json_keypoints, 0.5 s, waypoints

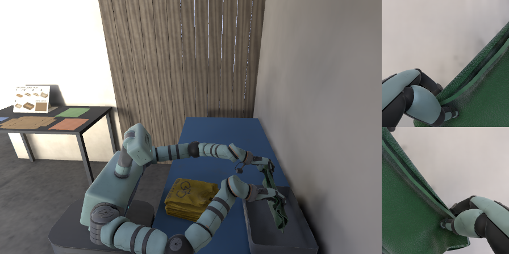R 787 -99 197, 54 -1 -84, 84 6 54, 0, tips 16 54 99, 18 69 107, 3 61 106. L 807 89 211, 54 0 -84, -84 7 -54, 1, tips 13 -28 104, 18 -42 105, 2 -43 107. Base. Camera 523 -778 848, -9 90 -42, 100 9 -2
{"right": {"points": [722.8, -98.5, 298.1, 779.0, -99.7, 191.6, 795.8, -98.4, 202.3], "thumb": [16.0, 54.4, 99.2], "index": [18.0, 68.8, 107.0], "middle": [3.4, 61.4, 106.5]}, "left": {"points": [741.8, 89.2, 311.8, 798.0, 90.0, 205.2, 815.9, 88.4, 216.8], "thumb": [12.9, -28.5, 104.5], "index": [17.7, -41.7, 105.3], "middle": [2.2, -43.3, 106.6]}, "base": [0.0, 0.0, 0.000]}

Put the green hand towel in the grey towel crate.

{"right": {"points": [777.2, -98.8, 260.2, 844.1, -99.9, 160.1, 859.7, -98.6, 172.5], "thumb": [17.5, 74.3, 83.6], "index": [16.7, 54.6, 105.5], "middle": [4.3, 43.5, 100.2]}, "left": {"points": [795.3, 88.8, 276.8, 862.7, 89.9, 177.0, 878.2, 88.4, 189.5], "thumb": [18.1, -65.1, 84.4], "index": [14.7, -16.2, 90.2], "middle": [4.9, -27.9, 97.3]}, "base": [0.1, -0.1, 0.000]}
